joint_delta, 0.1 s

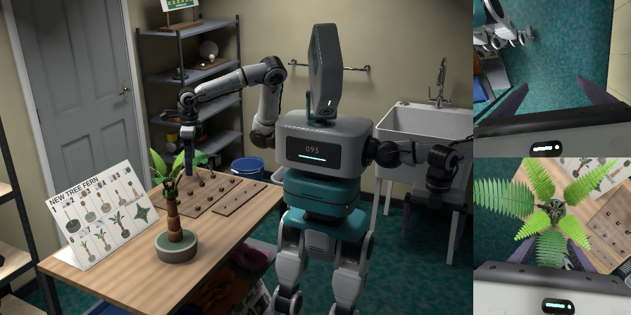R joints 163 -20 134 110 27 71 9, 347 -388 370, 3 -5 -100, -87 -50 0, 78. L joints 25 105 -8 119 111 -99 26, 308 429 288, 0 0 -100, 0 100 0, 128. Torso joints 390. Base. Camera 1530 530 1069, -78 -47 -41, -50 86 -4

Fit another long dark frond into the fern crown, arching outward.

R495501503512506485496490 L501500499500500500500500
